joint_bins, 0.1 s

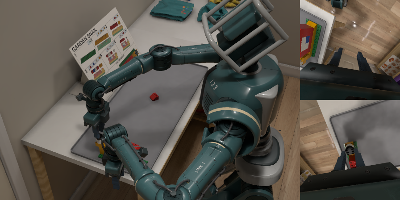R joints 88 -14 -91 42 -91 88 -113, 529 102 118, 0 0 -100, -19 -98 0, 26. L joints 95 73 -96 120 90 -88 -131, 381 315 140, 0 1 -100, -4 100 1, 46. Torso joints 355. Base. Camera 73 1073 1188, 19 -73 -65, -97 -25 -1

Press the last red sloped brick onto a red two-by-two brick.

129 137 129 142 128 129 144 107 128 128 128 128 128 128 128 106 128 128 128 128
